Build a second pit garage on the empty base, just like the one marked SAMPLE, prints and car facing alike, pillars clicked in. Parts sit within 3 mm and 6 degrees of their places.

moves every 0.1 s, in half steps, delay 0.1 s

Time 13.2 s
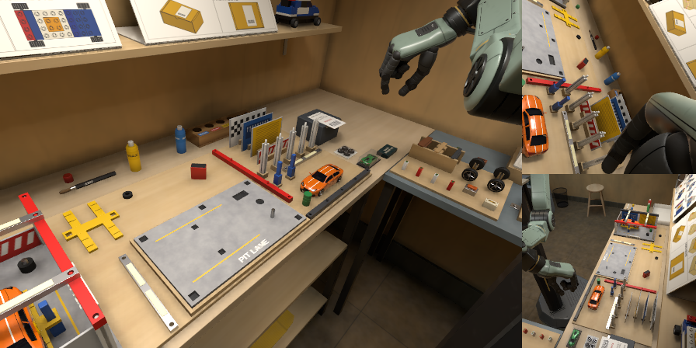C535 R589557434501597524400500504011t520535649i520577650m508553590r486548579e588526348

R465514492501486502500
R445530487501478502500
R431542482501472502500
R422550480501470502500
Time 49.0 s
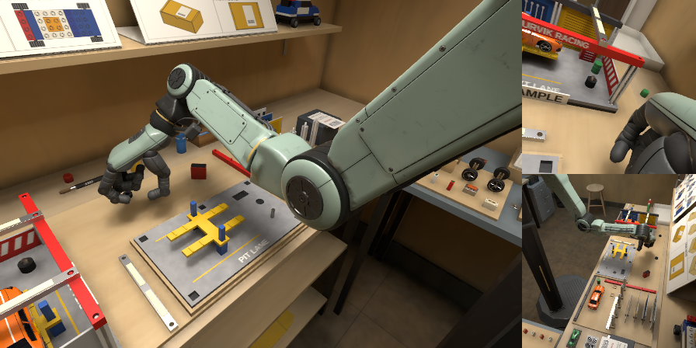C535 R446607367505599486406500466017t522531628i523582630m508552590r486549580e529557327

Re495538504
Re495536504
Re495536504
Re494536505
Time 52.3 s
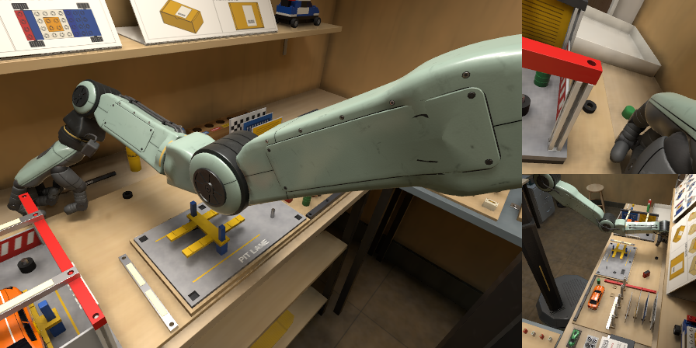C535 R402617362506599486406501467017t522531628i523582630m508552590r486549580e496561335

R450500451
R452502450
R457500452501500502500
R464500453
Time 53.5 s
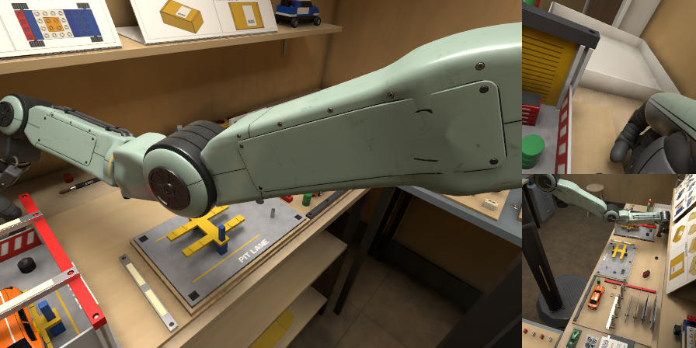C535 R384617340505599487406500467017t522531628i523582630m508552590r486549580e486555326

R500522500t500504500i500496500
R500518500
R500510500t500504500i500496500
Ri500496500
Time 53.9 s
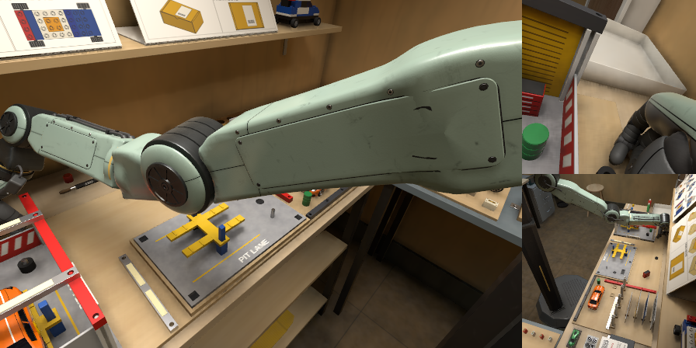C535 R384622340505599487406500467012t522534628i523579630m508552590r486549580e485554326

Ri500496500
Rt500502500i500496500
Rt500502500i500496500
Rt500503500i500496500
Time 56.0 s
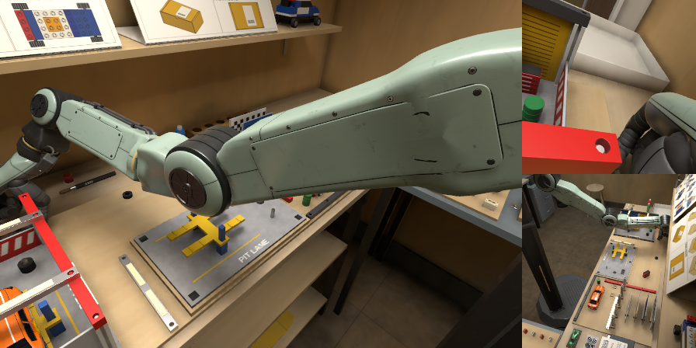C535 R392617352504599487406500467006t522537629i524572631m508553580r486550571e490558331

R564498563t501505498i501495498m500500498r500501498
R565498562t501506498i501495498r500501497
R571494559499506498500i501494497m500501498
R577490554499512498500t501507497
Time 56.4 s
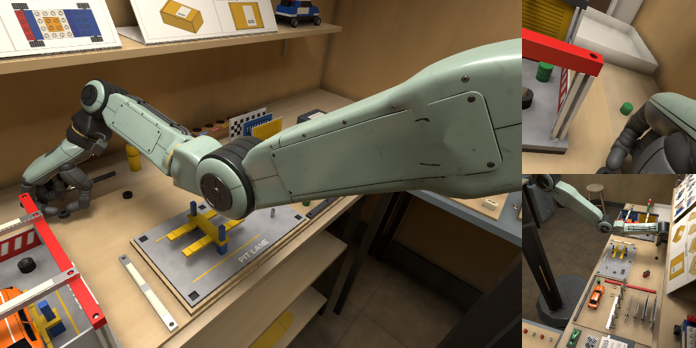C535 R407617366504599487405500467006t523538629i524571631m508553578r486551569e499564336

R579488540499518498500m500500498
R580486528499522498500t500508497i501493497m500500499
R582484523499526498500
R587482520499530498500
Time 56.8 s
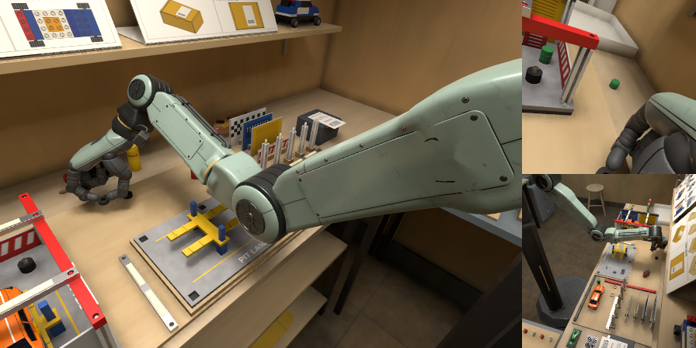C535 R424614374502599486402499482006t522538629i524571631m508554576r486551568e512575336

R595480518499532498500
R601480516496534497500
R604480517496536497500
R604480517496534497500
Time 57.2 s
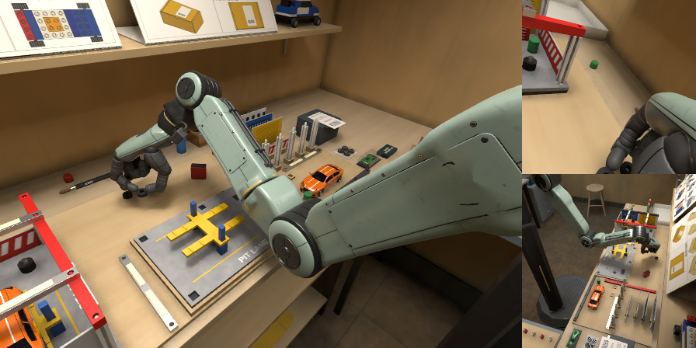C535 R445609378498599485400499507006t522538629i524572631m508554576r486551568e527586331

R604482514496534497500
R606482513496534495500
R605482511494532496500
R605486507495530498500
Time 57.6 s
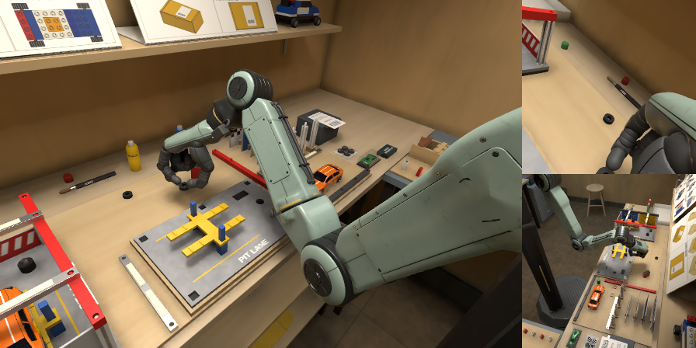C535 R469605381495599484406500533006t522538629i524572631m508554576r486551568e541593324

R607492502496530497500
R608496494498528496500
R606500489499526498500
R606506484497524499500
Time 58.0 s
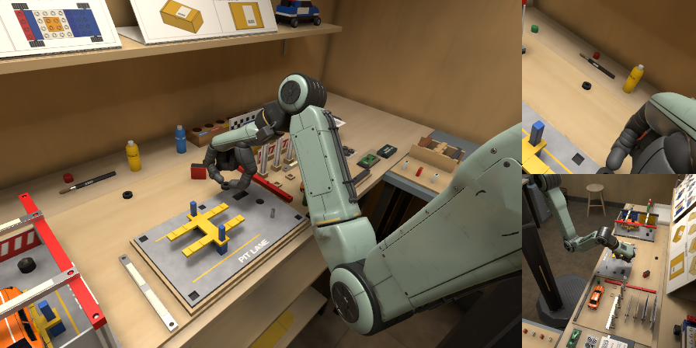C535 R489603381492598483414501551006t522538629i524572631m508554576r486551568e552597316

R601510480497522499500
R592516480499518498500
R572526483498514496500
R540532492498508496500
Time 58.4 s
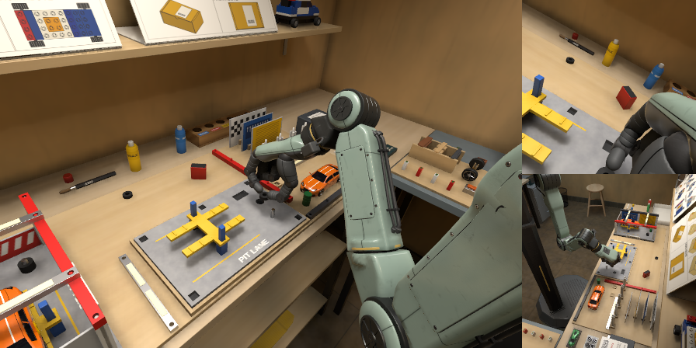C535 R513606377488598485424501565006t522538629i524572631m508554576r486551568e561601303

R514530498t501507497r500501499
R504518500t502506497i501494497
Rt501504498i500496498
R500500500m500500502r500499502
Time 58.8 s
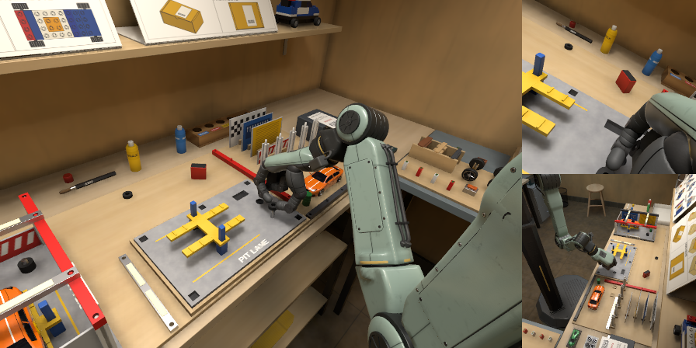C535 R517611376489598484426502567006t523538629i524571631m508554576r486552567e562601297

Rm500499503
Ri501496498r500499503
R502500499499502503500
R502500499498502505500
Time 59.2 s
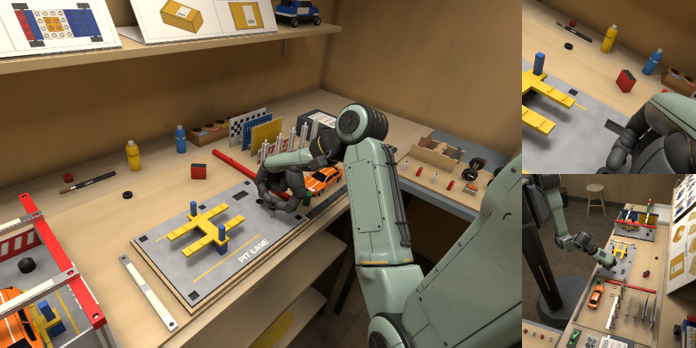C535 R517611376489598484426502567005t523538629i524571631m508553579r486551570e562601298

R502502499
R499506498
R499510498
R500510500
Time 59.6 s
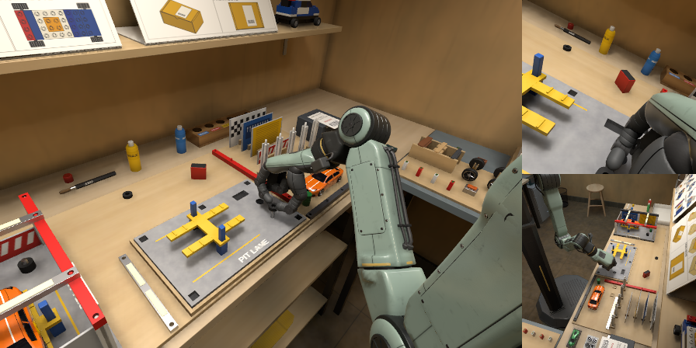C535 R517611376487598483426501568005t523538629i524571631m508553579r486551570e563601297

R500510500
R500510500
R500510500
R500510500
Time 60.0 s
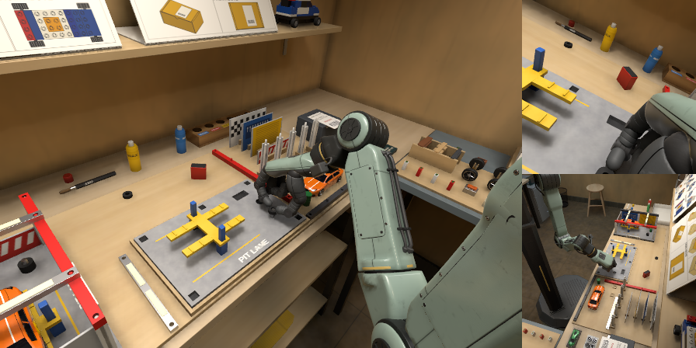C535 R517613376487598483426501568005t523538629i524571631m508553579r486551570e563601295

R500510500
R500510500
R500510500
R500510500
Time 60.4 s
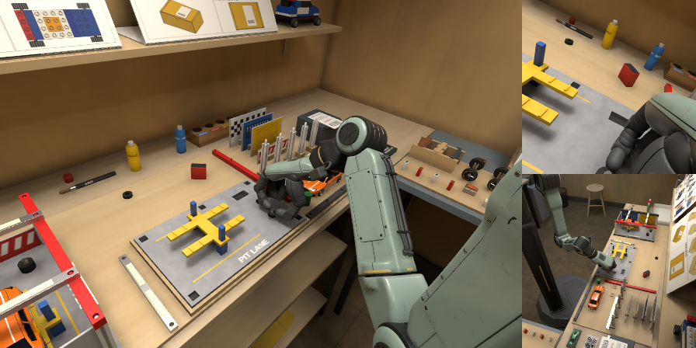C535 R517616376487598483426501568005t523538629i524571631m508553579r486551570e563601294

R500510500
R500510500
hold
Rt500505498m500500501r500499500
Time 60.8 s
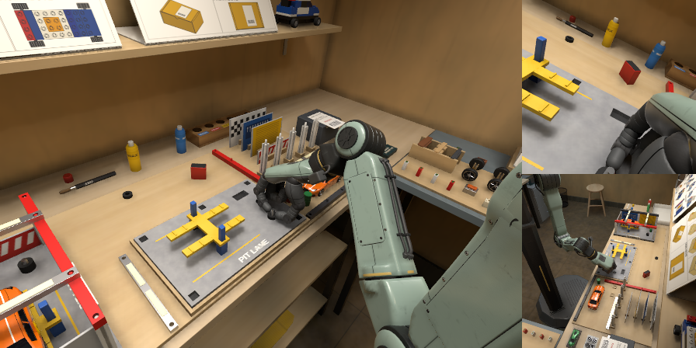C535 R517618376486598484426501568006t523537629i524571631m508553579r486551570e563602293

Rt500506498i500495498m500500499r500500499
Rr500500498
Rt500504499i500497499r500500499
R500502500t500501500i500499500m500500501r500500501
Rt500499500i500501500
hold
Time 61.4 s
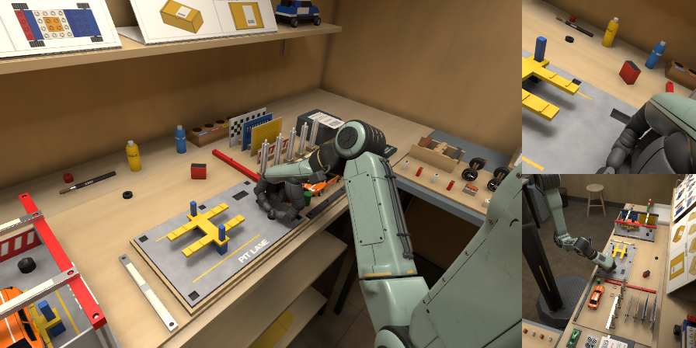C535 R517618376487598484426501568006t523537629i524571631m508553578r486551570e563602293

Rt500498500i500502500
R500500500t500498500i500502500
Rt500495500i500504500
Rt500492501i499509500m500499504r500499504
Rt500495500m500500507r500499506
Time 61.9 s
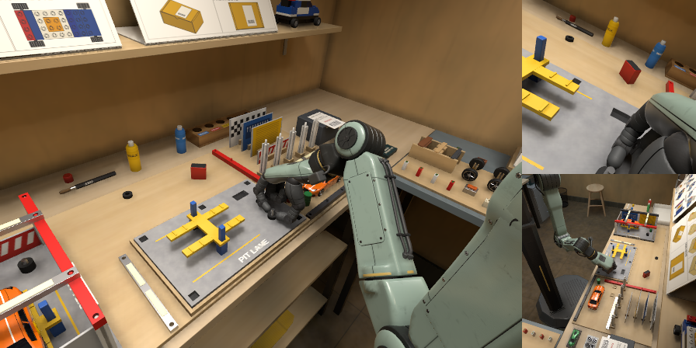C535 R517618376487598483426501568009t523535629i524573631m508553579r486551570e563602293

R500498500t500499500m500500507r500499506
R500492500m500500506r500499505e500494500
R499480498e499482498
R499468498r500499502e501468497
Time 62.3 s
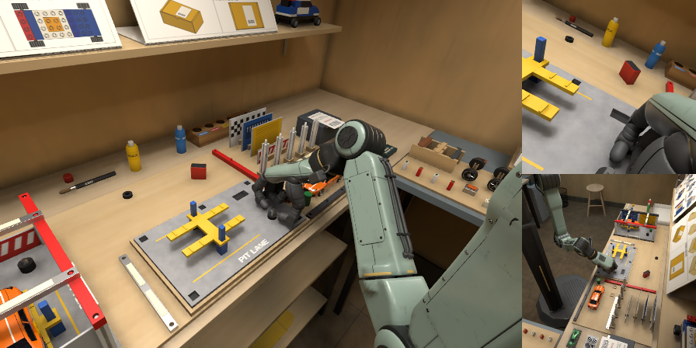C535 R517617376487598483426501568018t523530629i523582631m508553587r486549577e563601293

R502460499m500500501e500460500
R502452499e499458503
R500448500r500500501e500458504
R498452501e500458504
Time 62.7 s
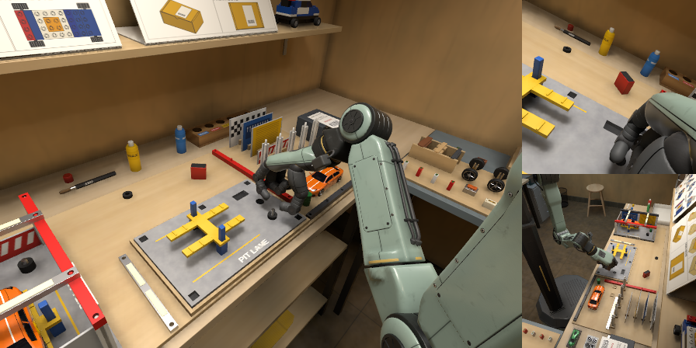C535 R517608376487598484426501568017t523531629i523582631m508552589r487548579e563593293

R500458500e501460502
R500462500e500460500
R500462500e500460500
R500462500e501460497
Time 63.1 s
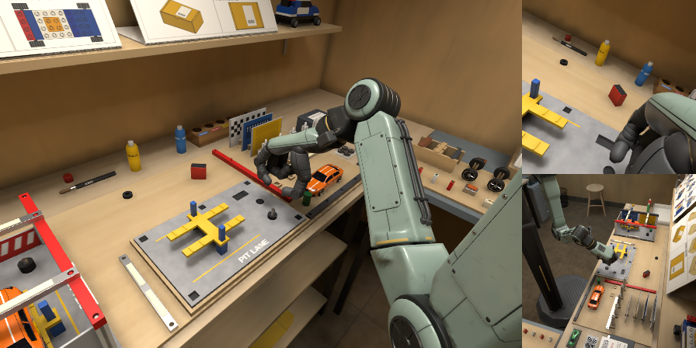C535 R517598376487598483426501568017t523531629i523582631m508552589r486548580e563584294

R500462500e501460497
R500460500e500460500
R500460500e500460500
R500458500e500460500
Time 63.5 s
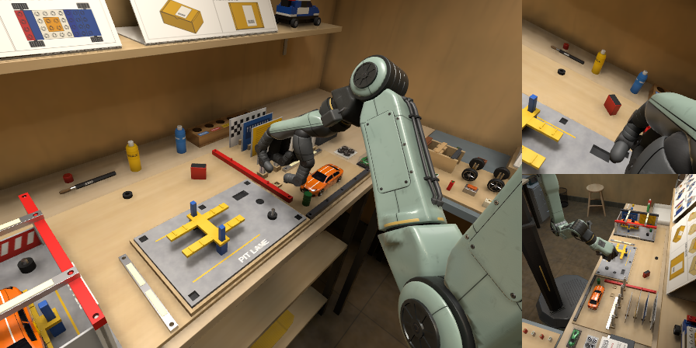C535 R517590376487598483426501568017t523531629i523582631m508552589r486548580e563575294

R500460500e499460498
R500460500e500460500
R500462500e499460498
R500462500e501460497
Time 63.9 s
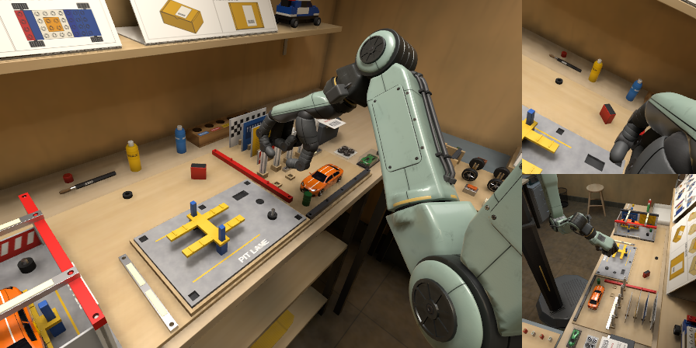C535 R517581376487598483426501568017t523531629i523582631m508552589r486548580e563566294

R500468500e502460495
R500478500e501466493
R500490500
hold
